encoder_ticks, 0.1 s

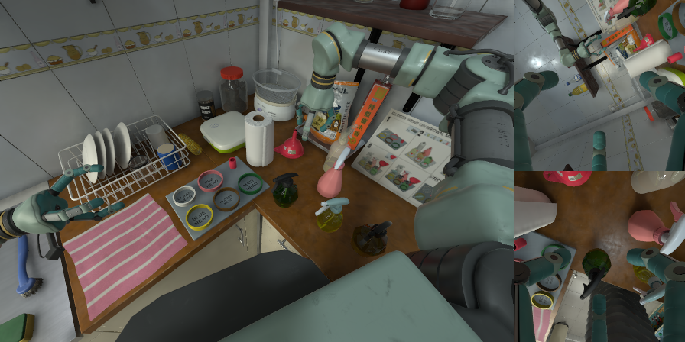R joints 104 58 -100 92 -120 109 -14, 517 -388 285, 4 -1 -100, -98 -21 -4, 72, tips 0 -45 146, 38 22 146, -38 22 146. L joints 39 60 -47 93 -41 71 68, 472 198 299, 9 -100 0, 0 0 -100, 102, tips 0 59 146, 52 -30 146, -52 -29 146. Torso joints 501. Base. Head -22 49. Camera 99 -30 673, 61 -25 -75, -38 -92 0
3228,2711,911,3091,687,3290,1885,72,0,-45,146,38,22,146,-38,22,146,2492,2733,1517,3111,1577,2857,2820,102,0,59,146,52,-30,146,-52,-29,146,501,0,0,2048,1794,2602

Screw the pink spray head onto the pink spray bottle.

3242,2761,879,3120,699,3272,1660,74,0,-45,146,39,22,147,-39,22,146,2492,2733,1517,3111,1578,2857,2820,102,0,59,146,52,-30,146,-51,-29,147,501,0,0,2048,1794,2602
